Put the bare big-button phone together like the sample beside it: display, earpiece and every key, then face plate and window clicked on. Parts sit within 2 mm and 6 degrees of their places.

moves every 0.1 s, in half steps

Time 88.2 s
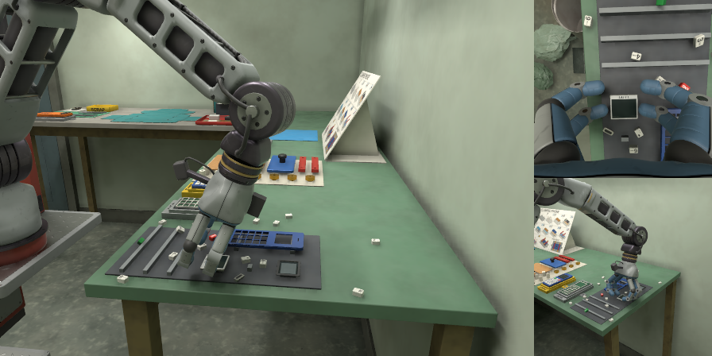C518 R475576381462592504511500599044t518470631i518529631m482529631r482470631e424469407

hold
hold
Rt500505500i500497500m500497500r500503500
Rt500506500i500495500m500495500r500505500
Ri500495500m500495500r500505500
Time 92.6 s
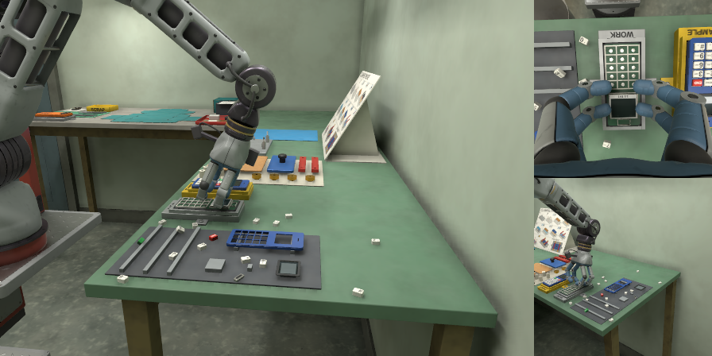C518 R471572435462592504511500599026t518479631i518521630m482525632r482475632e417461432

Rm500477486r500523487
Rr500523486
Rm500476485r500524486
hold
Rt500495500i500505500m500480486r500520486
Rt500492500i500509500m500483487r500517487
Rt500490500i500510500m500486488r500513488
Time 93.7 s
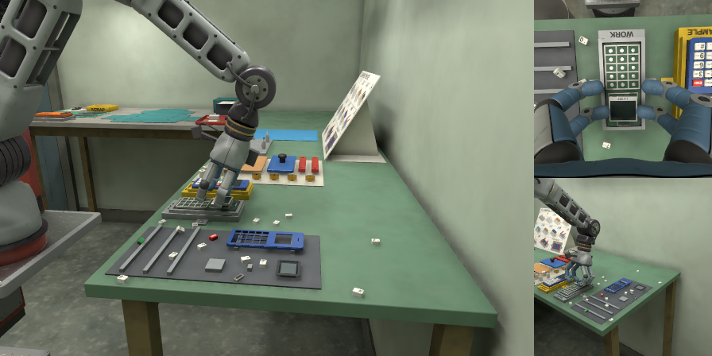C518 R471573436462592504511500599047t518468631i518531630m482526626r482474627e417461432

Rm500491496r500510496
Rm500492497r500509497
Rm500493498r500508498
Rm500494499r500507499
Ri500499500m500500503r500501502
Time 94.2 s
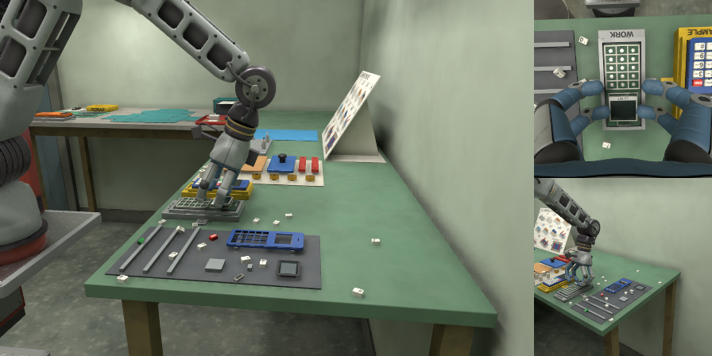C518 R471573436462592504511500599047t518468631i518531630m482526627r482474628e417461432

Rt500502500i500496499m500499502r500501502
Rt500505499i500492498m500495500r500504500
Rt500501500i500499500m500504502r500495502
Ri500502501m500505502
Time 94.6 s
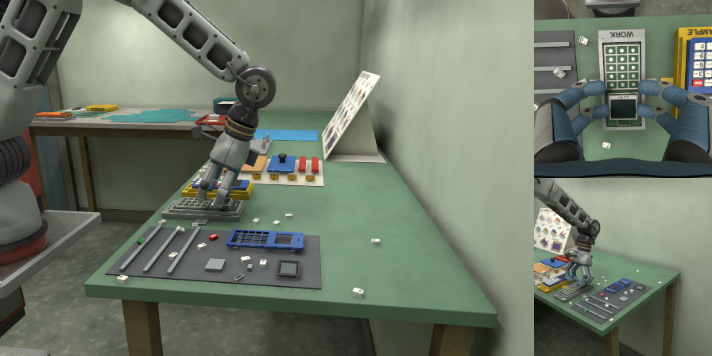C518 R471573436462592504511500599040t518471630i518527630m482527630r482473630e417461432

Rr500495501
Rr500498500
Rt500503500i500499500m500499500r500501500
R500490497498498501500t500507500i500495500m500495500r500505500
R500478494498494501500t500509500i500492500m500491500r500509500
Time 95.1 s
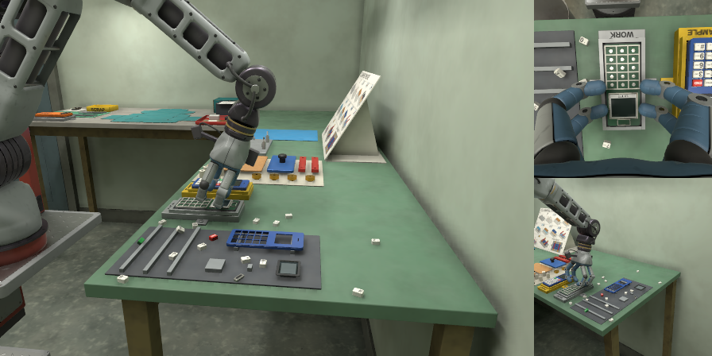C518 R471572436462592504511500599041t518472631i518529630m482530631r482470631e417461432

R506472474500482500500t500510500i500490500m500489500r500511500
R511476446501466502500t500508500i500489500m500488500r500511500
R518484413501458502500t500506500i500495500m500495500r500505500
R524492393498456501500t500504500i500495500m500495500r500505500
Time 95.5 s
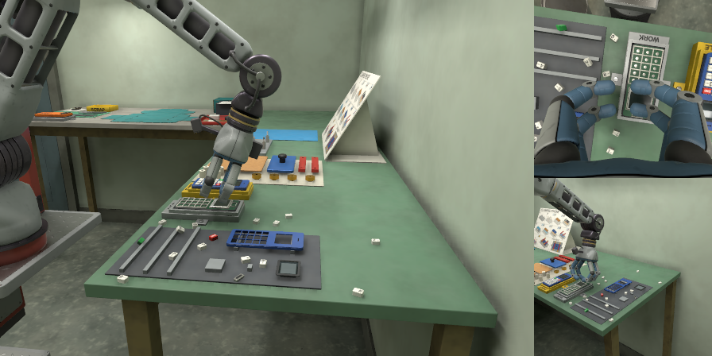C518 R473567428461592498494500600018t518483631i518518631m482517631r482482631e417460429

R526498380498456501500t500496499i500497499m500496498r500503499
R529500377498454501500t500496500i500499500m500499500r500501500
R529500377498454501500t500501500i500499500m500499500r500501500
R529500377497454500500t500502499i500498499m500498499r500502499
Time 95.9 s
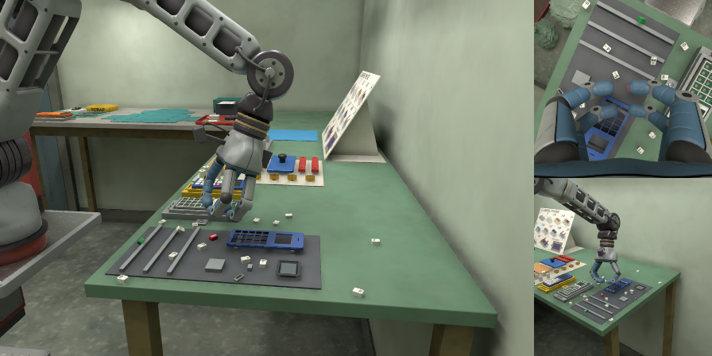C518 R479567399463592484459499591017t518482631i518515630m482514631r482485630e420463422

R529502380497456500500t500505498i500494497m500494497r500506497
R530502385497456500500t500502500i500500501m500500501r500501500
R526512401497454500500t500502500i500498500m500498500r500502500
R521520424497456500500t500500502i500502502m500503502r500498502
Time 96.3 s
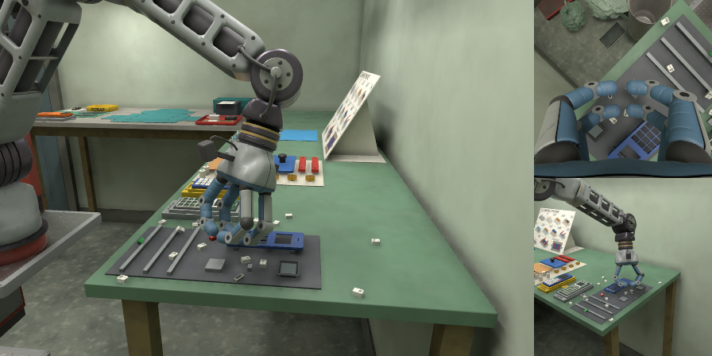C518 R485568375470592473432500574010t518486630i518512630m482512630r482488629e423466414

R513526454498466501500t500500501r500498501
R507526481498478501500i500502501
R502516496499490498500m500501500
hold
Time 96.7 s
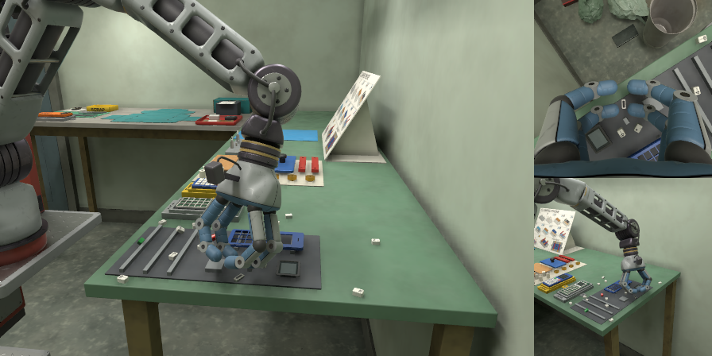C518 R487573369475591468420499560011t518486631i518513631m482514631r482486630e424468412

hold
R500500500
hold
R500508500500498500500
R500520500500496500500
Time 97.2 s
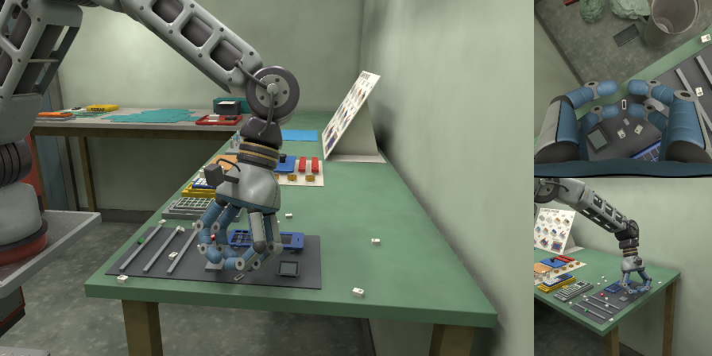C518 R487574369476591467420500560012t518486631i518514631m482514631r482486630e424468412

R500524500
R500520500
R501516502
R500512500
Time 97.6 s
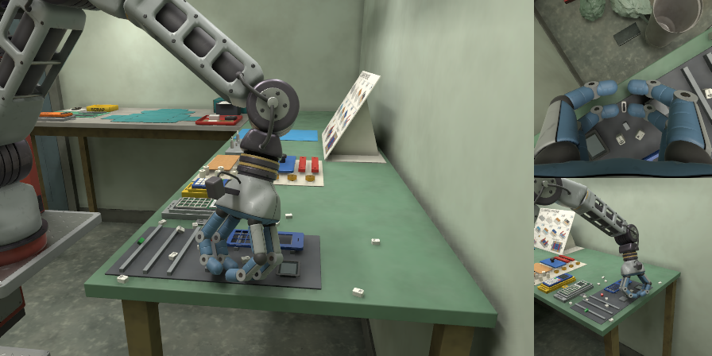C518 R487577369476591467419500559012t518486631i518514631m482514631r482486630e426469412

R500506500
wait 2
Rt500502500i500499500m500499500r500501500
Rt500505500i500495500m500495500r500504500
Rt500505500r500505500
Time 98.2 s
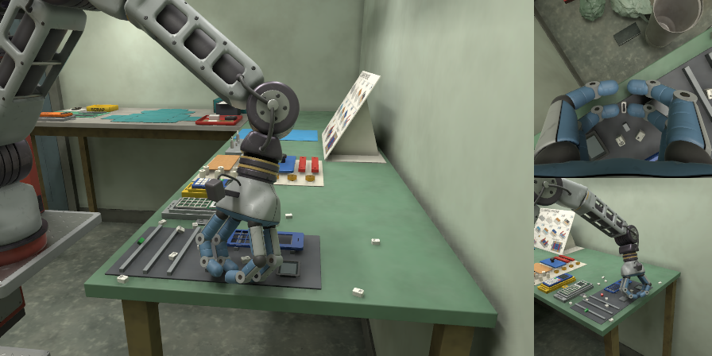C518 R487578369476591467419500559008t518488631i518512631m482512631r482487630e426469412

Rt500504500i500495500m500495500r500505500
Rt500504500i500495500m500495500r500505500
Rt500504500i500495500m500499500r500501500
Rt500499499i500499499m500498499r500501499
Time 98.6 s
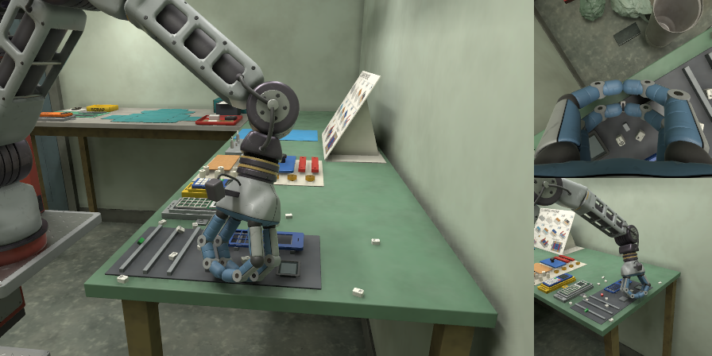C518 R487578369476591467419500559000t518493631i518507631m482509632r482490632e426469412

R500492500t500500498i500497497m500496497r500504497
R500482500
R499464508500492500500t500503498i500496497m500494496r500506496
R499452520500484500500t500501499i500498499m500495497r500505497
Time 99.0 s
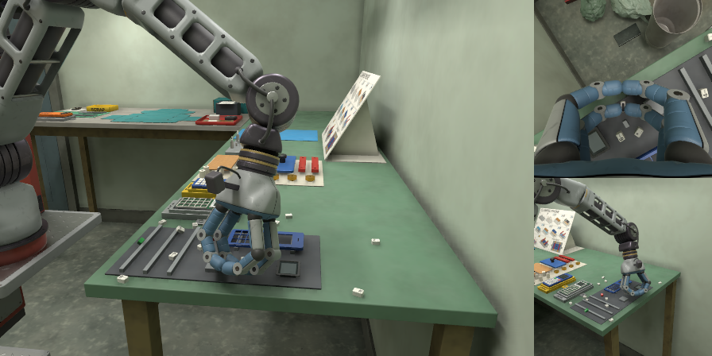C518 R487574370477591467418500557000t518493630i518506629m482509631r482490631e424468412

R496452551500478500500t500501500m500496498r500504498
R494468585500476500500
R492484613500476500500
R489494623500478500500
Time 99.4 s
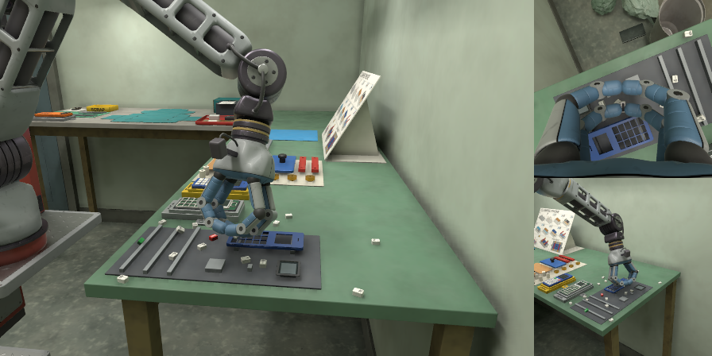C518 R486567385483591463410500543000t518493630i518506630m482509631r482490631e417461421

R489500628500478500500
R489500628501478502500
R489500625501478502500
R488502618503478500500
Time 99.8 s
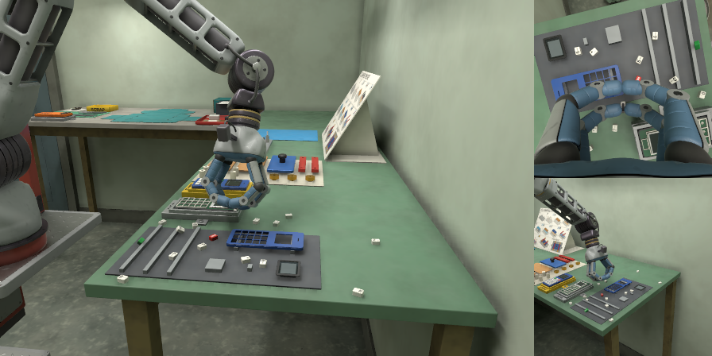C518 R484567408488591461405500530000t518493630i518506630m482509631r482490631e412458433

R491504603502478499500
R492508583500478500500
R496514554501482502500
R499520527503490500500
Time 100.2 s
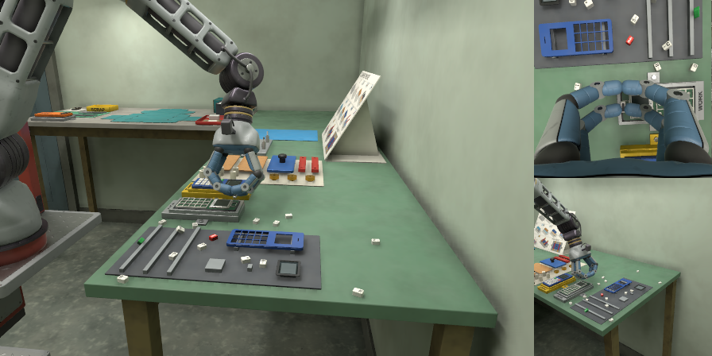C518 R483568429495591459401500513000t518493630i518506630m482509631r482490631e410457440

R501516507503496500500
hold
R500502500500500500500
hold
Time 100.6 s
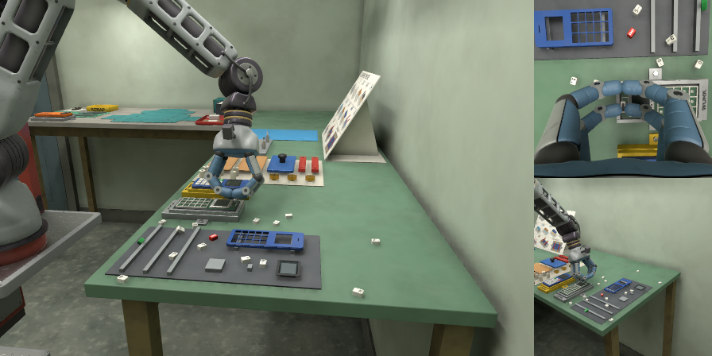C518 R483570430495592460401500511000t518493630i518506630m482509631r482490631e410457441

hold
R497502497
R493504495497502500500
R493506495
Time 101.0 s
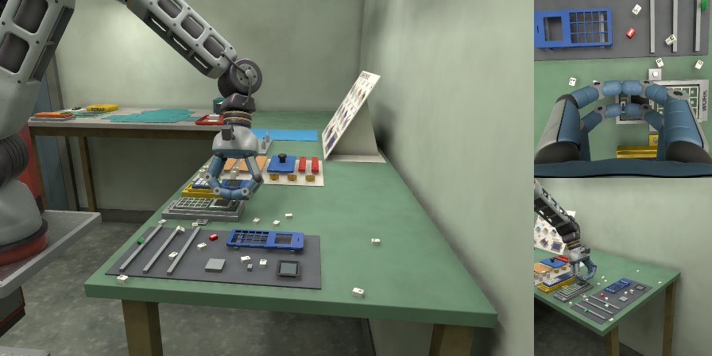C518 R482571430495591459401500512000t518493630i518506630m482509631r482490631e410457441

R497508500
R500508500
R500506500
R500504500
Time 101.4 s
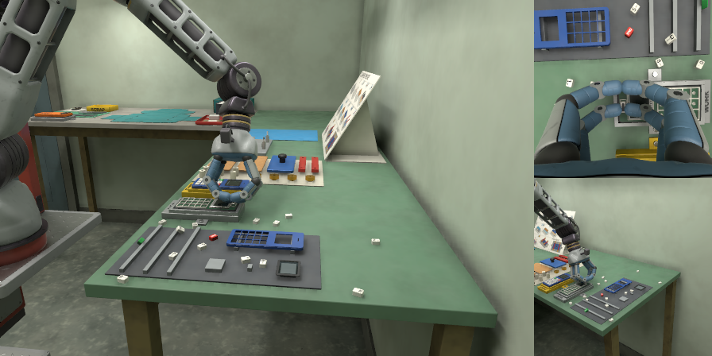C518 R482572430495591459401500512000t518493630i518506630m482509631r482490631e411457441

hold
hold
hold
hold
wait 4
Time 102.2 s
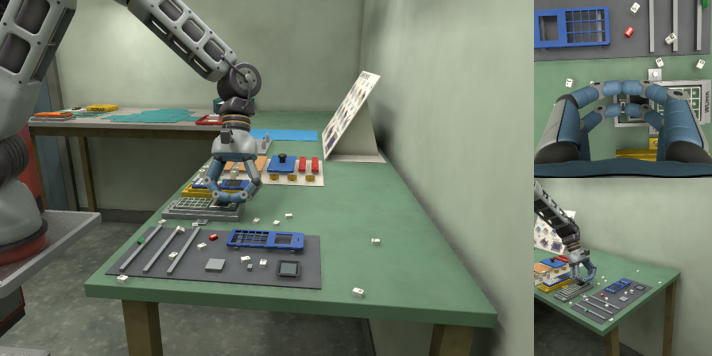C518 R482573430495591459401500512000t518493630i518506630m482509631r482490631e411458441

hold
hold
hold
hold
hold
Rm500496498
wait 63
Rt500499500i500501500m500498498r500503498
Rt500497500i500504500m500501499r500500499
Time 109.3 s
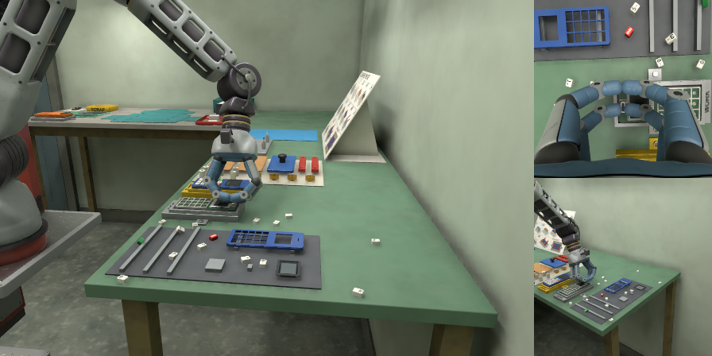C518 R482573430495591459401500512000t518493630i518506630m482509631r482490631e411458441

Rt500495501i500506501m500504500r500497500
Ri500506501m500504500
Rt500497500r500497500
Rm500503500
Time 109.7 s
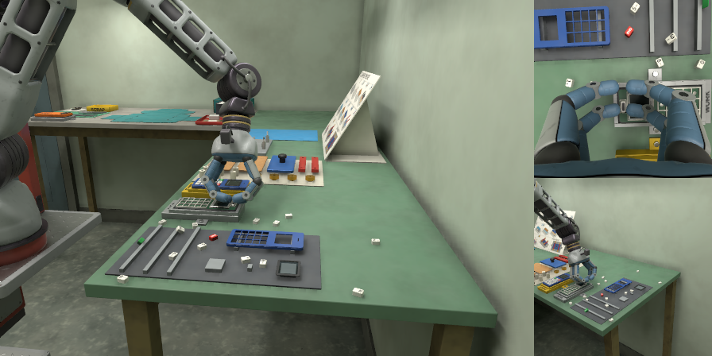C518 R482573430495591459401500512009t518487631i518512631m482512630r482488631e411458441

hold
R500498500
R499490498500502500500m500500501
R496480498501510502500m500499500
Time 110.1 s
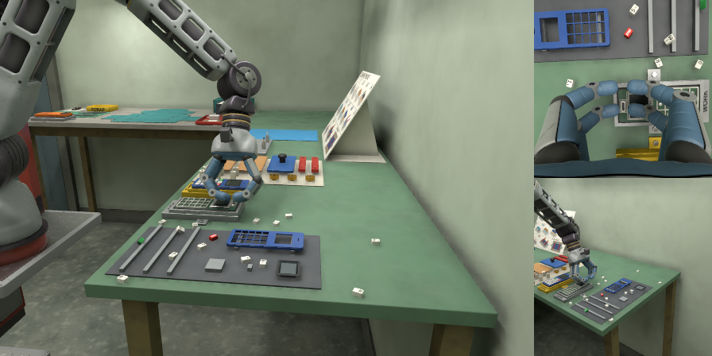C518 R481571430495591459401500513010t518487630i518513631m482514631r482487631e411457441

R483476486507538508500m500499500
R462478472513570512500
R441484453518586511500
R428492441521590509500
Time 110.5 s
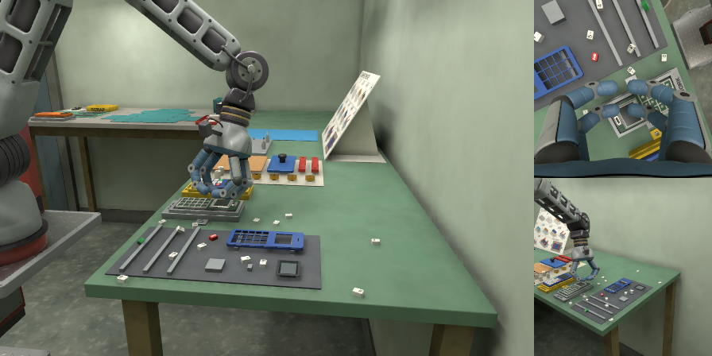C518 R472567423472593476419491558011t518487630i518513631m482513631r482487631e411457435

R421500436522592507500
R420502437522592505500
R420502437521592500500
R421502439523592496500
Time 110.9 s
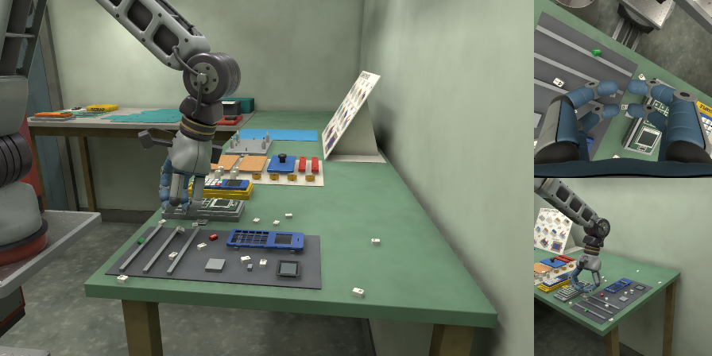C518 R455568411467593514472477593011t518487630i518513631m482513631r482487631e403453422

R425504443522590492500
R429504448519590489500
R441506459515590487500
R453510470514588485500
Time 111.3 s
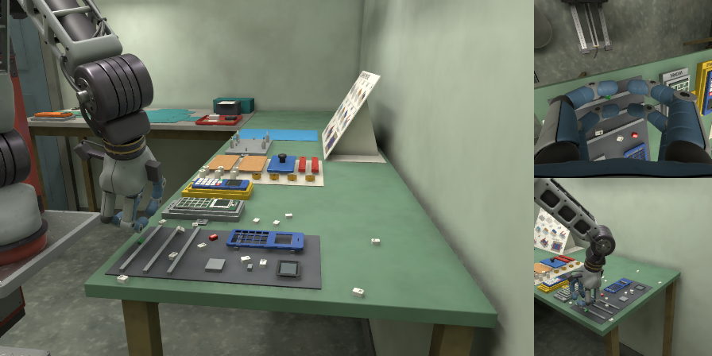C518 R442569402494591540531464588011t518487630i518513631m482513631r482487631e388449414

R473516484509564489500
R488518492505536493500
R499512498
R497504500500504500500
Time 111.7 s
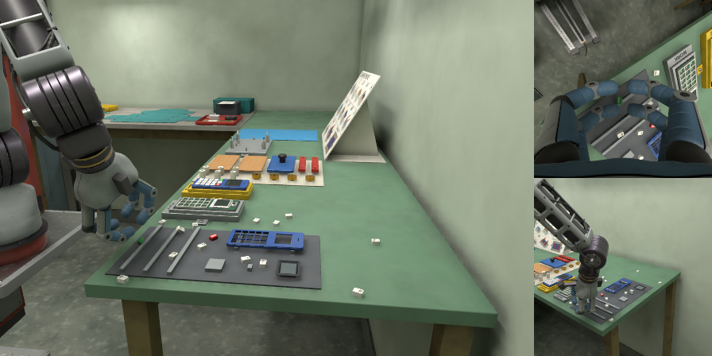C518 R440571401508590543550459576011t518487630i518513631m482513631r482487631e382447414

R500500500500500500500
R500500500
hold
R500502500t500499500i500502500m500502500r500498500
R499512498502498499500
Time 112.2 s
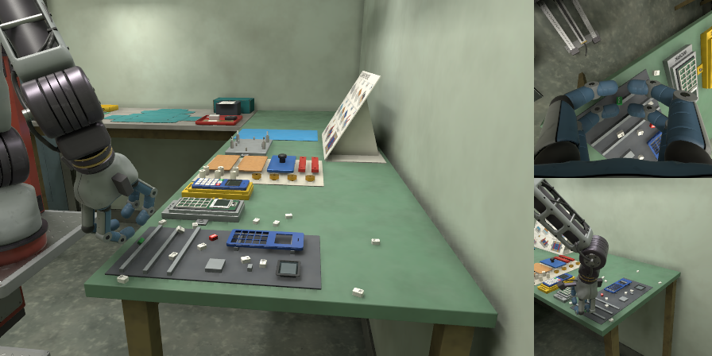C518 R440572401508590543550459576012t518486630i518514631m482514631r482486631e382447413

R496522495t500499500
R497524497502498499500
R501520502
R504514505
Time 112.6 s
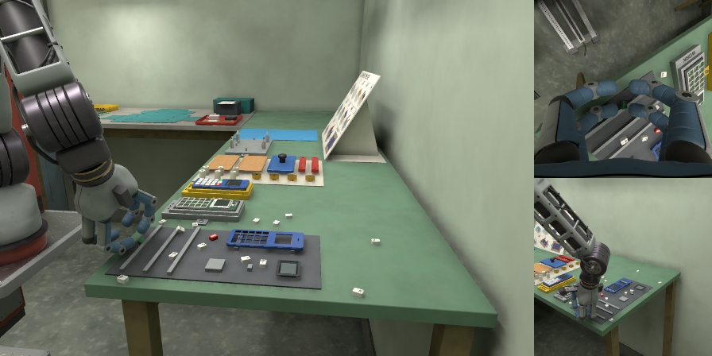C518 R440576401509589544548457577014t518486630i518515631m482515631r482485631e385449411

R502508506
R500504503
R500502500
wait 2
Rt500503500i500497500m500497500r500503500
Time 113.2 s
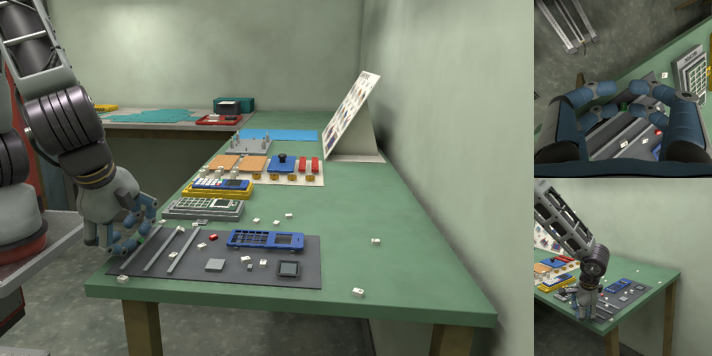C518 R440577401509589544548457577013t518486630i518515631m482515631r482485631e386449410

Rt500505500i500495500m500495500r500505500
Rt500505500i500495500m500495500r500505500
Rt500504500i500495500m500495500r500505500
Rt500503500i500495500m500495500r500505500
